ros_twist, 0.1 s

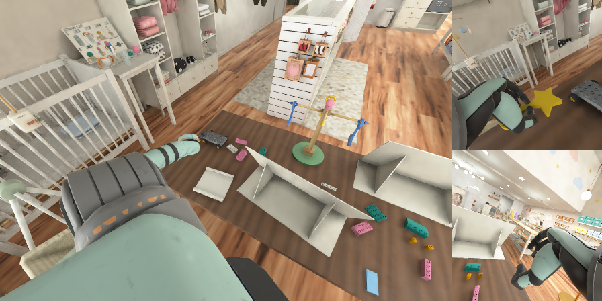R 510 -296 280, 58 27 -77, 80 -33 49, 23, tips 14 15 91, 13 64 91, 5 36 62. L 296 691 99, 39 22 -89, 29 -95 -10, 0, tips 15 -28 90, 16 -45 92, 6 -37 56. Base. Head 52 46. Camera 62 65 747, 40 55 -74, 79 -61 -3

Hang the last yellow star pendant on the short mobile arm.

right_twist: {linear: {x: -0.003, y: 0.002, z: 0.002}, angular: {x: 0.00, y: 0.00, z: 0.00}}
right_gripper: {position: 0.023}
right_thumb: {thumb_x: 0.000, thumb_y: 0.000, thumb_z: 0.000}
right_index: {index_x: 0.000, index_y: 0.000, index_z: 0.000}
right_middle: {middle_x: 0.000, middle_y: 0.000, middle_z: 0.000}
left_twist: {linear: {x: 0.039, y: -0.055, z: 0.267}, angular: {x: 0.56, y: 0.21, z: -0.56}}
left_gripper: {position: 0.000}
left_thumb: {thumb_x: 0.000, thumb_y: 0.000, thumb_z: 0.000}
left_index: {index_x: 0.000, index_y: 0.000, index_z: 0.000}
left_middle: {middle_x: 0.000, middle_y: 0.001, middle_z: -0.014}
cmd_vel: {linear: {x: 0.000, y: 0.000}, angular: {z: 0.00}}
head: {pan: 0.00, tilt: 0.00}
